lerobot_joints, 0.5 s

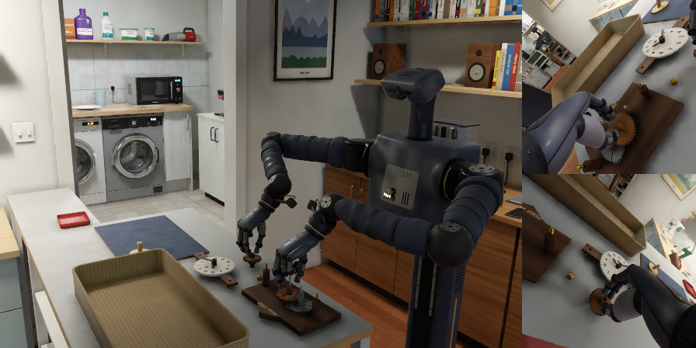R joints 92 69 -108 131 43 -67 80, 468 -261 57, 0 0 -100, 100 -9 0, 12, tips 15 32 125, 24 59 126, 6 59 126, -10 41 59, -21 41 54. L joints 80 26 -88 111 47 -77 69, 514 -2 84, 0 0 -100, -94 33 0, 21, tips 15 -28 125, 24 -63 126, 7 -64 126, -10 -41 66, -21 -39 60. Torso joints 640. Base. Camera 1219 914 666, -54 -81 -25, -83 55 1
{"right_j1.pos": 92.0, "right_j2.pos": 68.8, "right_j3.pos": -107.8, "right_j4.pos": 130.8, "right_j5.pos": 42.6, "right_j6.pos": -67.1, "right_j7.pos": 79.7, "right_grip.pos": 13, "right_thumb_x.pos": 15.3, "right_thumb_y.pos": 31.8, "right_thumb_z.pos": 124.9, "right_index_x.pos": 24.0, "right_index_y.pos": 59.4, "right_index_z.pos": 126.1, "right_middle_x.pos": 6.1, "right_middle_y.pos": 59.0, "right_middle_z.pos": 125.8, "right_ring_x.pos": -10.2, "right_ring_y.pos": 40.9, "right_ring_z.pos": 59.0, "right_little_x.pos": -21.5, "right_little_y.pos": 40.6, "right_little_z.pos": 53.5, "left_j1.pos": 80.5, "left_j2.pos": 26.2, "left_j3.pos": -87.6, "left_j4.pos": 111.1, "left_j5.pos": 46.9, "left_j6.pos": -76.8, "left_j7.pos": 69.0, "left_grip.pos": 22, "left_thumb_x.pos": 15.0, "left_thumb_y.pos": -28.0, "left_thumb_z.pos": 124.8, "left_index_x.pos": 23.8, "left_index_y.pos": -63.0, "left_index_z.pos": 126.0, "left_middle_x.pos": 6.6, "left_middle_y.pos": -64.4, "left_middle_z.pos": 125.7, "left_ring_x.pos": -9.9, "left_ring_y.pos": -40.7, "left_ring_z.pos": 66.2, "left_little_x.pos": -21.2, "left_little_y.pos": -38.7, "left_little_z.pos": 59.7, "t1.pos": 640.0, "forward.pos": 0.0, "left.pos": 0.0, "turn_left.pos": 0.0}

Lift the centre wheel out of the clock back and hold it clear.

{"right_j1.pos": 97.4, "right_j2.pos": 65.8, "right_j3.pos": -103.6, "right_j4.pos": 127.3, "right_j5.pos": 54.4, "right_j6.pos": -63.9, "right_j7.pos": 65.9, "right_grip.pos": 43, "right_thumb_x.pos": 15.3, "right_thumb_y.pos": 18.6, "right_thumb_z.pos": 123.9, "right_index_x.pos": 24.0, "right_index_y.pos": 75.2, "right_index_z.pos": 125.0, "right_middle_x.pos": 6.1, "right_middle_y.pos": 74.9, "right_middle_z.pos": 124.8, "right_ring_x.pos": -10.2, "right_ring_y.pos": 40.8, "right_ring_z.pos": 62.1, "right_little_x.pos": -21.1, "right_little_y.pos": 39.1, "right_little_z.pos": 58.5, "left_j1.pos": 78.1, "left_j2.pos": 26.0, "left_j3.pos": -90.0, "left_j4.pos": 110.1, "left_j5.pos": 43.4, "left_j6.pos": -74.4, "left_j7.pos": 70.1, "left_grip.pos": 0, "left_thumb_x.pos": 15.1, "left_thumb_y.pos": -35.9, "left_thumb_z.pos": 124.3, "left_index_x.pos": 23.9, "left_index_y.pos": -51.8, "left_index_z.pos": 125.1, "left_middle_x.pos": 6.6, "left_middle_y.pos": -52.7, "left_middle_z.pos": 125.2, "left_ring_x.pos": -9.9, "left_ring_y.pos": -40.8, "left_ring_z.pos": 66.0, "left_little_x.pos": -20.9, "left_little_y.pos": -38.8, "left_little_z.pos": 59.7, "t1.pos": 639.3, "forward.pos": 0.0, "left.pos": 0.0, "turn_left.pos": 0.0}
